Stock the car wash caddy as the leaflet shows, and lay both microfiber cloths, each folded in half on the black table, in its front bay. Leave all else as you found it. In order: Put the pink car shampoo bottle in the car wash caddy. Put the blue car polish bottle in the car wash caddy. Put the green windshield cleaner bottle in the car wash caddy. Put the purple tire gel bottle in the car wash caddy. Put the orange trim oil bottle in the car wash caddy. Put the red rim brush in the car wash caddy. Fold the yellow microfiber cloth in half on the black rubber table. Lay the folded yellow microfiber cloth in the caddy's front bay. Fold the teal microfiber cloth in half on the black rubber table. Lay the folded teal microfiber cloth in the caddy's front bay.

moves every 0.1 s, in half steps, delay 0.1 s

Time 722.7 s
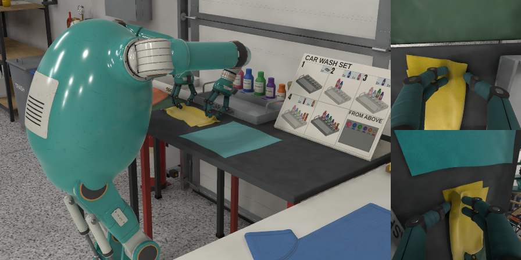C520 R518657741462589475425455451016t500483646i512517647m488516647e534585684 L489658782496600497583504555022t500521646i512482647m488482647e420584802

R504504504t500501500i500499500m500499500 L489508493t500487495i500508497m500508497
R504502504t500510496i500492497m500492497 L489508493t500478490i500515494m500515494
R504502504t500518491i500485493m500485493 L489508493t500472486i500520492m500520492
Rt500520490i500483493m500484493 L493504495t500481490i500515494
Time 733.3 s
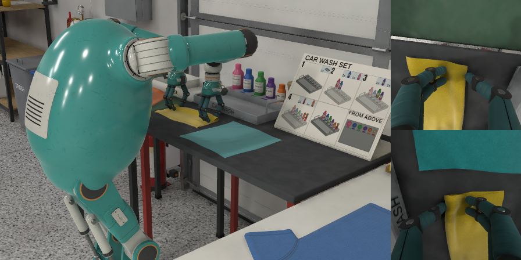C520 R516658739497600497426496433034t500474645i512525646m488525646e541574675 L482658777497600497574504567034t500526645i512475646m488475646e415583803

hold
Lt500502501
Rt500503501i500496500m500496500 Lt500497500i500503500m500504500
R498506498t500511500i500488500m500489500 L498506496t500489500i500511500m500512500
R494508497i500488500m500489500 L495506495i500512500
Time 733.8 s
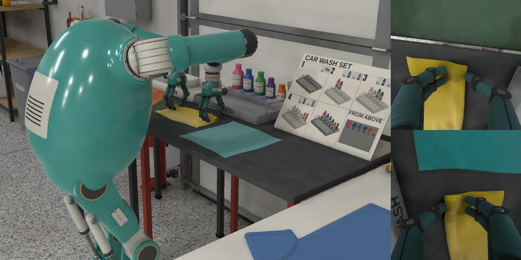C520 R516658739497600497426496433030t500475646i512522647m488522646e541574675 L482658777497600497574504567030t500525646i512476647m488478647e415583803

R491508495t500513500i500488500m500489500 L493508493t500488500i500512500m500511500
R491508493t500507498i500495498m500496499 L493508493t500494498i500505499m500504499
R493508493t500517493i500488495m500489496 L495508495500500500500t500485494i500512496m500512496
R493508493t500526487i500481491m500482492 L495508495t500476488i500519492m500518492
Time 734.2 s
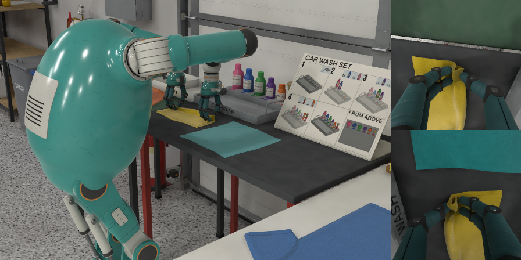C520 R515659739497600497426496432009t500485644i512511645m488511645e542574674 L481658776496600497574505567009t500514644i512486645m488489646e415583803

R493506495t500524487i500482492m500482492 L495506495t500477488i500519492m500518492
R496502496t500517491i500486494m500486494 L493504495t500482490
R493502495t500515492i500487495m500487494 L493504495t500483492i500514495m500512495
R493502495t500514493i500488496m500488495 L493504495t500485492i500513495m500511495
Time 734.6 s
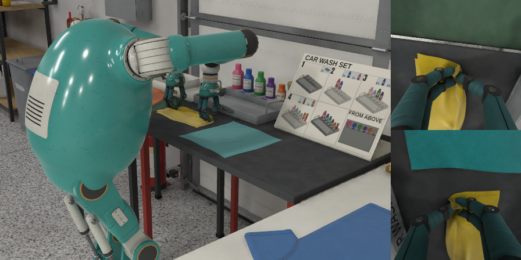C520 R514659738497600497426495432000t500492642i512507644m488507644e542574674 L480659775497600497574504567000t500509642i512491644m488494644e414583804

Rt500513494i500489496m500489495 L493504495t500485493i500512496m500510496
R498504496t500512494i500490496m500490496 Lt500486493i500511496
Rt500512495i500491496 Lt500487494i500510496m500509496
Rt500511496i500492497m500491497 Lm500508496
Rt500510496i500493497m500492497 Lt500488495i500509497m500507497
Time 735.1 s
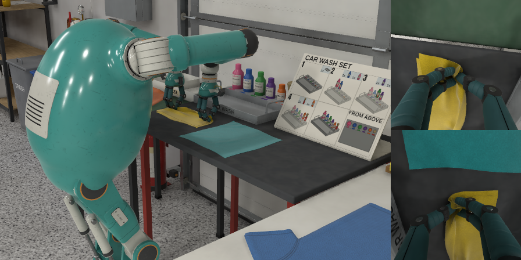C520 R513659737497600497427495432000t500492643i512506644m488507645e542574674 L480658775497600497574504567000t500509643i512491645m488494644e414583804

Rt500509496i500493498 Lt500489495i500508497
Rt500508497i500494498m500493497 Lm500506497
Rt500507498i500495499m500494498 Lt500490496m500506498
Rt500505498i500496499m500496498 Lt500491497i500506498m500505498
R498502496502500498500t500505498 L496502498502500498500t500493497i500505498m500504498
R498500496504500496500 L496500498504500496500m500503499
R498498498i500497499m500496499 L496498498t500494498i500505499
R500496498t500505499 L498496498i500504499
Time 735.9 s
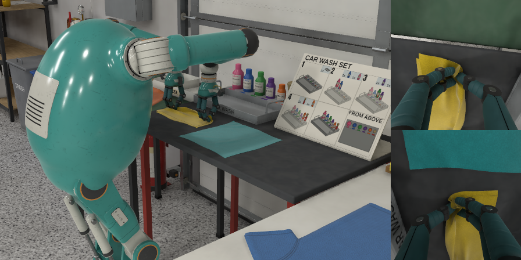C520 R513658737499600499427498432000t500492643i512506645m488507645e542573674 L479658774499600499574501567000t500510644i512491645m488494645e413582804

R500490500t500504499 L500492500m500503499
R500484500e500482500 L500486500
R500476500t500505498 L500476500e500480500
R500470500 L500468498
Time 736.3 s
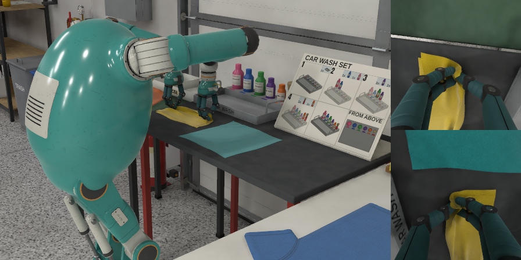C520 R513656737499600499426498432000t500492644i512507645m488507645e542570673 L479656774499600499574502567000t500509644i512491645m488494645e413580804

R500464500 L500464500
R500470498500500500500 L498470500
R500480502 L500480500
R500494500
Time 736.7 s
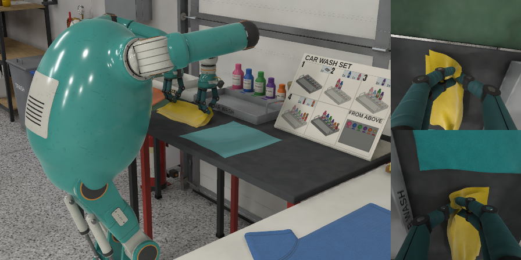C520 R513649737499600499426499432000t500492644i512507645m488507645e542566672 L479648774499600499574501567000t500509644i512491645m488494645e412576804

L500500500
hold
hold
Ri500496499
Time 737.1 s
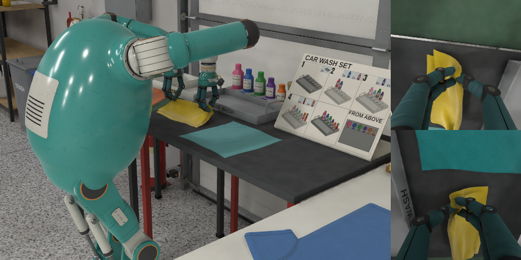C520 R513648737499600499426498432000t500492644i512507646m488507645e542566672 L479648774499600499574502567000t500509644i512491645m488494645e412576804

hold
R500498500 L500498500
R498480498i500495498 L500480498
R496456496500502500500 L498456496
R500436498 L502434498
R510426501 L512424501502500500500
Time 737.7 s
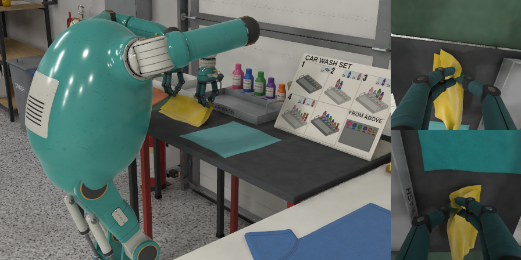C520 R513640737499600499426499433000t500492644i512507646m488507645e542561671 L479639774499600499574501567000t500509644i512491645m488494645e411572804

R533432506504502496500 L535432508505502495500
R556446514507504491500e502466482 L558448517507504491500
R573462520511506487500e502472484 L575464525509504489500
R581474523513506486500 L584476528511506489500
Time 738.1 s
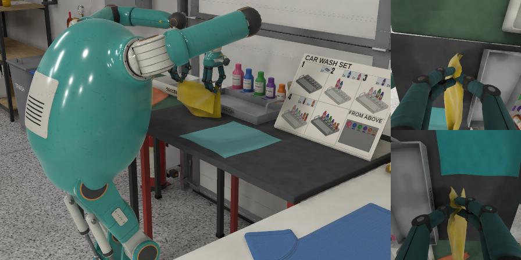C520 R524627740505600504424506435000t500492644i512507646m488507645e543554667 L491627778505600504575494566000t500509644i512491645m488494645e418568803

R583482524513506486500 L586482528513506488500e555494486
R581486525512506484500 L586484528513504486500e550492484
R571502526510504485500 L576498529511504487500
R560518527509502487500 L564514531511504487500
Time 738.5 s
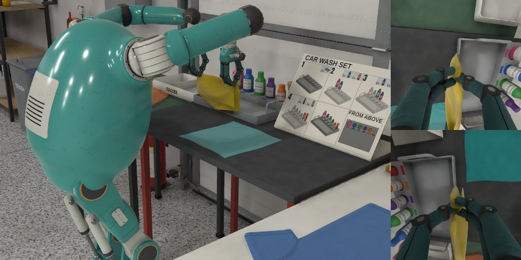C520 R542625745516598512423520439000t500492644i512507646m488507645e544555665 L509625784514598512577482562000t500509644i512491645m488494645e430568799

R548538529509500489500 L552534530511502487500
R540548530509500489500 L542548531509500487500
R537552528509500489500 L538552530509500489500
R535550528509500489500e496526517 L535552528511500489500
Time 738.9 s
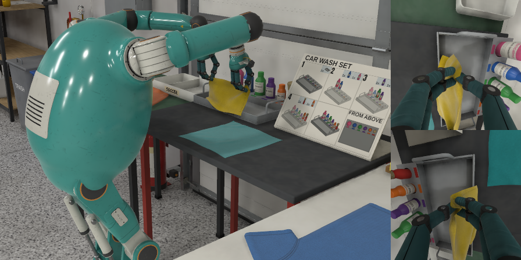C520 R551634752524596518425530441000t500492644i512507646m488507645e544562668 L520633791522596518575471559000t500509644i512491645m488494645e434574798

R535550526511500489500e496528517 L535552528511500487500
R533548526511500489500e496530515 L535550528509500487500
R531542525507500489500 L531544527507500489500
R527536521505500491500 L527538523507500491500
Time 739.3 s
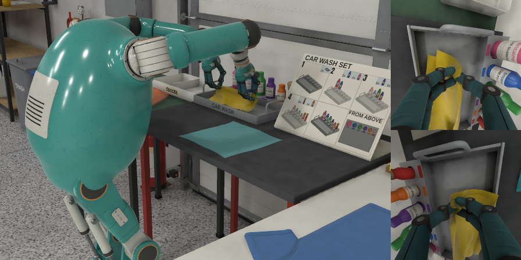C520 R559645758531592524428539443000t500492644i512507645m488507645e543568672 L528644797530592524572461557000t500509644i512491645m488494645e437580796

R526532519505500493500 L525532521505500493500
R524530517505500495500 L524530519505500495500
R524530517505500495500 L522530520505500495500
R522528520504500496500 L522530518503500494500
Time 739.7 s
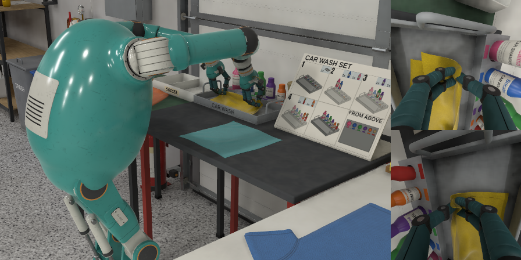C520 R564651762535590527429544445000t500492644i512506645m488507645e541574675 L533651801534590528571456556000t500509644i512491645m488494645e440585794

R522526518504500496500 L520526518504500496500
R518522514504500496500 L518522516504500496500
R511514507 L511514509
hold
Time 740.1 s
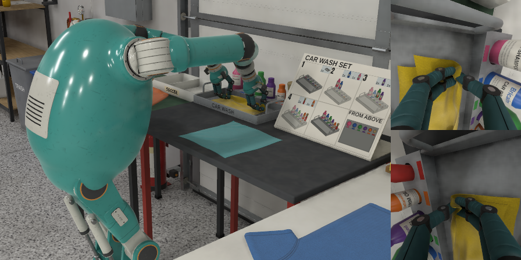C520 R568656765537589529430547445000t500492644i512506645m488507645e539578678 L537656805537588529569453555000t500509644i512492645m488494645e442588792

hold
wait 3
Rt500502499i500499499m500499499 L500502502t500498499i500501500m500500499
R502502502t500488502i500512502m500513502 L500504502t500511502i500488502m500487502
Rt500473502i500527502m500527502 L500504498t500526502i500475502m500472502
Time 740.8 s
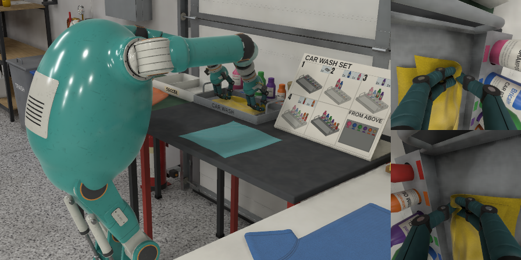C520 R568656765537588529430547445001t500491644i512508646m488508646e539579678 L537656805537588530569453555002t500511644i512490645m488492645e442588792

R502500502t500472502 L498500496t500528501i500472501
R500500500t500478500i500529500m500528500 L495500495t500522500i500471500m500473500
R498506498i500527499m500525499 L493506495i500474500m500476500
Ri500526499m500525499 L493508495i500476500m500477500
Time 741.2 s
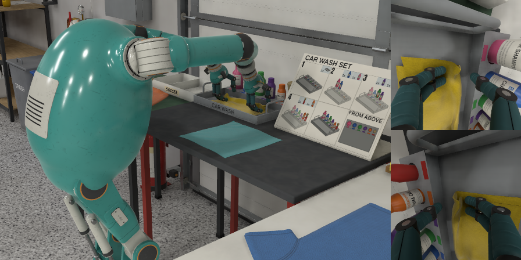C520 R569654766537588529431548446051t500461646i512529645m488530645e539578678 L537654804537588530569452555052t500539646i512470645m488470645e442587793

R496510498i500524500m500523500 L491510493i500477500m500478500
R496510498i500522500m500521500 L491510493i500479500m500480500
R496510498i500521500m500519500 L493510495i500480500m500481500
R496506498m500518501 L495506495i500481501m500482501
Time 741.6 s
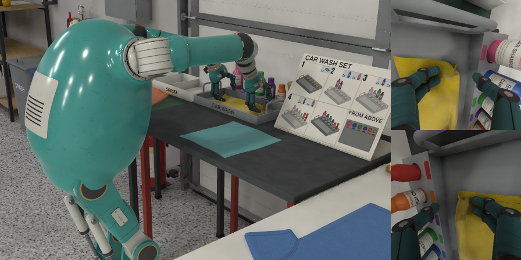C520 R569653766537588529431547446062t500460645i512539644m488539644e539578678 L536653804537588530569452555062t500540646i512461645m488461645e441587793

R496498498i500518501 L496498496
R496482496m500514501 L496482496i500484501
R493464495i500511501m500510501 L493464495i500488501
R491446493i500504501m500501501e508456485 L491446493i500494501m500496501
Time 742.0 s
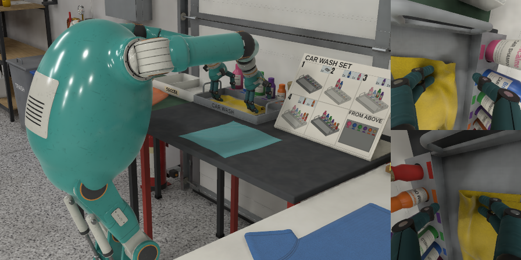C520 R569649765537589528430546445077t500460645i512555646m488554646e540575677 L535649803536588529569453555077t500540646i512446646m488447646e440585794

R485436490i500489501m500489501 L489436489500500500500i500509501m500510501
R473438479495500507500i500485501m500486500 L476440481495500507500i500514500m500514500
R464438470491500513500i500486500m500488500 L466440472491502511500i500514500m500513500e487456508
R454440455490500515500 L459440458489502513500
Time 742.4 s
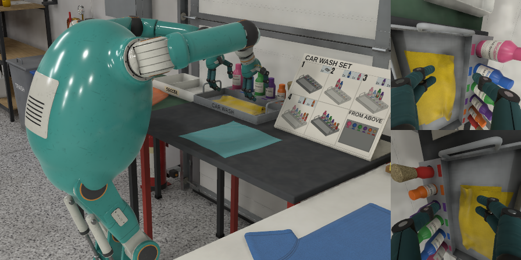C520 R563635761533591526429542444065t500460645i512543647m488542647e542564672 L530635799533590527571457556066t500540646i512457647m488458647e437576796

R451442439488502516500 L455442445488502516500
R461456422488502516500 L461454426486502516500
R475474408488500516500e522468433 L474470412486500516500
R486490399488500516500e523476423 L486486401490500515500
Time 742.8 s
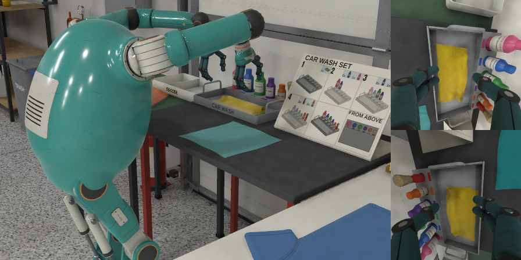C520 R555625744523596518424530442063t500460645i512540646m488539647e546555660 L521625784524596517576471558063t500541646i512460647m488461647e436570796

R492498394489500513500e522484415 L494496396491500513500
R491502392491500511500e520492411 L496502396491500511500
R492500394493500509500e513490408 L496498398491500509500
R492502394491500509500e508492411 L494500398493500509500
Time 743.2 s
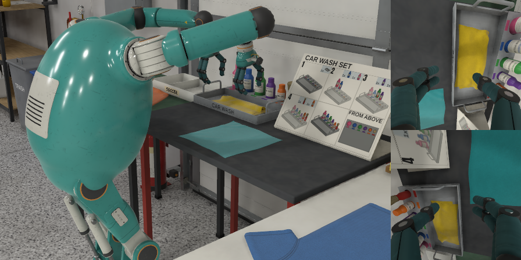C520 R553624721516598513423520440063t500460645i512540646m488539647e550552640 L520624761516598512578480560063t500541646i512460647m488461647e445569791

R492502394491500511500e502494413 L494500398493500511500
R494500394491500511500e497496408 L496500398491500511500
R494500396491500511500e492496412 L496500398491500509500
R492500396493500509500e486496411 L496500396491500509500
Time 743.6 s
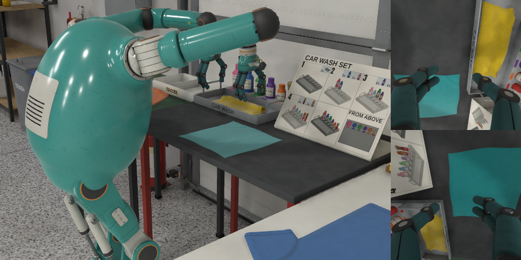C520 R551624698508599507421511439063t500460645i512540646m488539647e550551620 L518624738508599507579489561063t500541646i512460647m488461647e456569783

R492500396493500509500 L496498398493500509500
R493498402493500509500 L495498406493500509500
R494500414491500509500 L494502418493500509500
R497500436493500507500 L497500438495500507500
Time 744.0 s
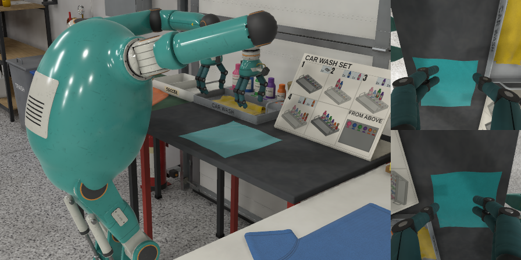C520 R549624676502600502421503439063t500460645i512540646m488539647e545551601 L517624718502600502579498561063t500541646i512460647m488461647e466569772

R497500458 L499500460
R498500480498500502500 L500500480
L499500494498502500500
hold
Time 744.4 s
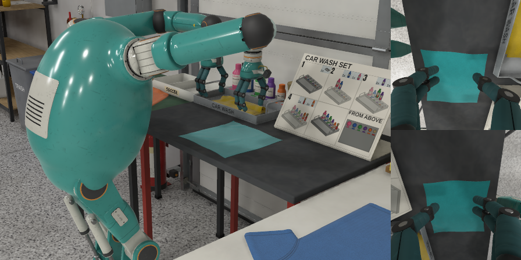C520 R549624670500600501421501439063t500460645i512540646m488539647e542551597 L517624712500600500579500561063t500541646i512460647m488461647e468569768

hold
R500524500 L500524500
R502550498 L502550498500498500500
R502576500498500502500 L502576498498498502500
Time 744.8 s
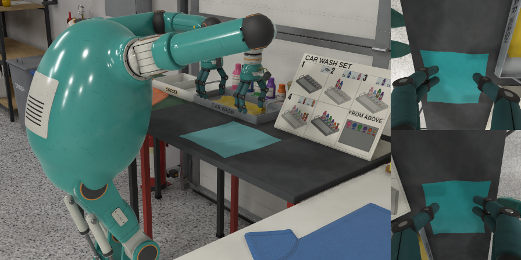C520 R549629670500600500421500439063t500460645i512540646m488539647e543553597 L517629712500600500579500561063t500541646i512460647m488461647e468572769

R502590500498500502500e517524524 L502590498
R500592500498500502500e519522526 L500594498498498502500
R500582500e515526524 L500582498
R502560500500500500500 L500562498e499530494
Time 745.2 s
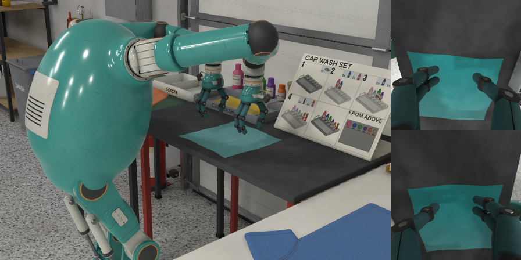C520 R549648670498600499421498439063t500460645i512540646m488539647e547559603 L517648711498600499578502562063t500541646i512460647m488461647e469584768

R502540500 L502542498
R500530500500500500500 L502528498
R498532498 L498532498
R500524502 L500526500
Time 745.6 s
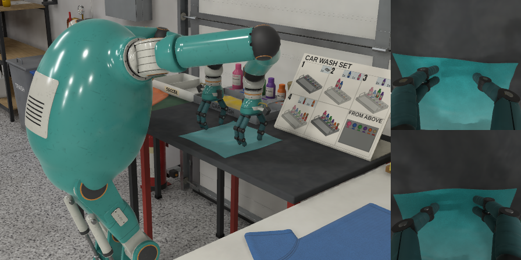C520 R549656670498600498421497439063t500460645i512540646m488539647e549561606 L517656711498600499578502562063t500541646i512460647m488461647e468587767

R500522500 L500522500
R500514500 L500512500
hold
hold
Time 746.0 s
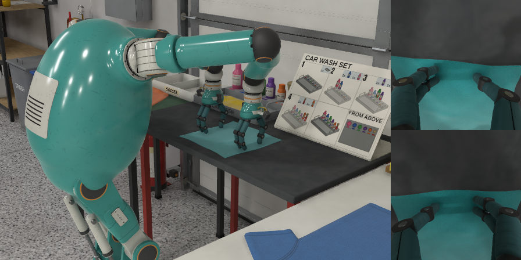C520 R549658671499600499421498439062t500460645i512540646m488539647e549562606 L517658711498600499578502562063t500541645i512460647m488461647e468589766

Rt500508500i500492500m500492500 Lt500492500i500508500m500508500
Rt500512500i500488500m500488500 Lt500488500i500512500m500512500
Ri500488500 Lm500512500
Rt500498500i500488500m500496500 L502506502t500488500i500499500m500513500
Ri500488500m500502500 Lt500487500m500513500
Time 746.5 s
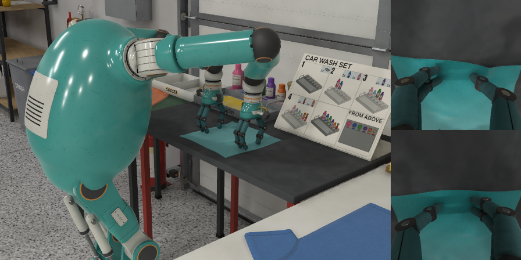C520 R549658670498600499421498439049t500467645i512532647m488534647e549562606 L517658710498600499578502562048t500532646i512465647m488469647e468589766

Ri500488500 Lt500487500m500513500
Rt500511498i500493498m500492498 Lt500487500m500502499
Rt500523495i500486496m500483497 Lt500495499i500502499m500504498
Rt500531491i500480493m500477494 Lt500490496i500512498m500513496
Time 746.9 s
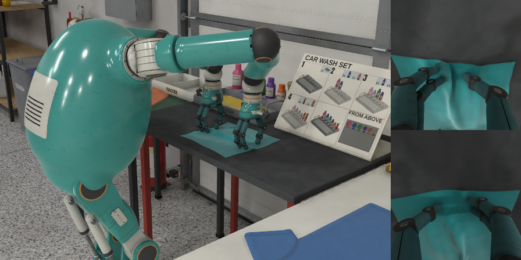C520 R548658670498600498421497439044t500468645i512528647m488531646e549563607 L517658710498600498579503562035t500518646i512462647m488471648e468589766

Rt500524492i500478494m500481495 Lt500483491i500520496m500521494
Rt500516494i500481495m500485496 Lt500478488i500523495m500525492
Rt500510498i500487497m500489498 Lt500482491i500519496m500521494
Rt500508499i500490498m500491499 L500502500500500500500i500512497m500513496
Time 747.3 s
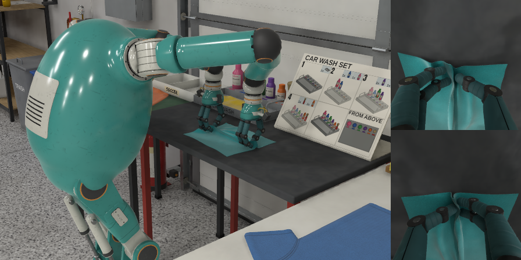C520 R549659671498600498421497439000t500495637i512508641m488510641e549563607 L517659711498600499578502562000t500501637i512482643m488490642e468589766

Rt500509497i500489497m500491498 Lt500491497i500508499m500513497
Rt500511496i500488496m500489497 Lt500490496i500507499m500514496
Rt500512495i500487495m500489496 Lt500489495i500508498m500514495
Ri500486494m500488495 Lt500487494i500509497m500516494
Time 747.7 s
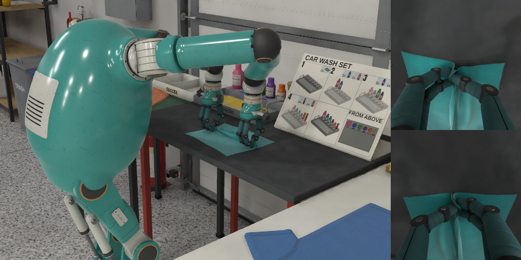C520 R549659671498600498421498439000t500496640i512507644m488508643e549563606 L517659711498600498579502562000t500501639i512486643m488490644e468589766

Rt500513494
Rt500511494i500486494m500488495
Rt500510495i500487495m500489496 L500504502t500489494i500508497
Rt500509496i500488496m500490497 Lt500490495i500507498m500515494
Ri500489496m500491497 Lt500491496i500506498m500514495
Rt500508497i500490496 Lt500492496m500513495
R500504500t500507497i500491496m500493497 Lt500493497i500505499
Rt500505498i500492497m500494497 Lt500494498i500504499m500512496
Rt500504499i500493498m500495498 Lt500495498m500511496
Rt500502500i500494498m500496499 Lt500495499i500503499m500510497
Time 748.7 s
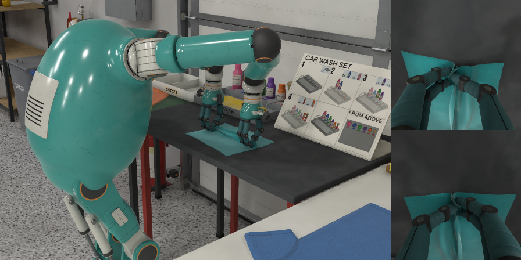C520 R549659671498600498421498439000t500495642i512507645m488508645e549563606 L517658711498600498578502562000t500500641i512485645m488490646e468589766

Ri500495498m500497499 Lt500497499i500502499m500509497
Rt500501500 Lt500498500i500501500
Ri500497499m500498499 L500506500i500501500m500508497
Rt500499501m500499500 Lt500500501i500500501m500507498
Ri500498500 Lm500506498
Rt500499501 Lt500501501i500499500
Rt500499501 Lt500502502m500505499
Rt500498501i500499500m500500501 Lt500503502i500498500m500504499
Rm500501500 Lt500503502i500498501
Rt500498501 Li500498501m500503500
Ri500500501m500502501 Lt500502502i500498501m500502500
Rt500498501 Lt500502501
R500504502t500501500i500498500m500499500 Lt500498500i500501500m500504499
R500502502t500505499i500496499m500497499 L500502502t500495498i500503499m500507498
R500500502502500500500t500505498i500496498 L500500502t500493497i500504499m500508497
R500496502t500505498i500495498m500496499 L500498500
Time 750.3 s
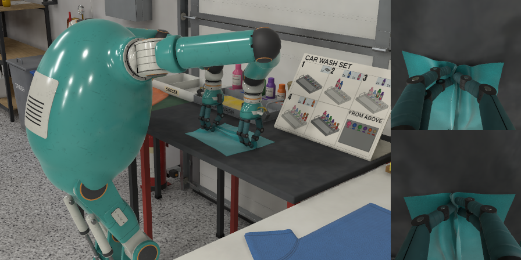C520 R549659670498600498421497439000t500492644i512506646m488508645e549562606 L517658711498600498579502562000t500504644i512484646m488491647e468589766

R500492500t500505498 L500494500i500503499
R500488500 L500488500m500508497
R500482500 L500480500
R500474500 L500472500
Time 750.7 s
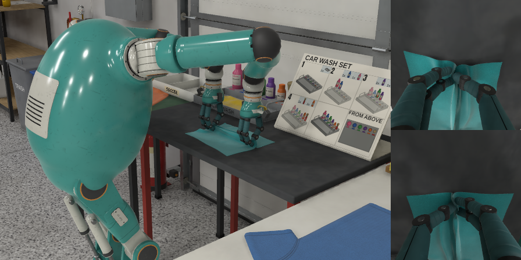C520 R549656671498600499421498439000t500493644i512506646m488507645e548561605 L517656711498600499579502562000t500503644i512486645m488491647e468587767

R500468500 L500466500
R500466500 L498466500
R500472500 L498474500
L500488500
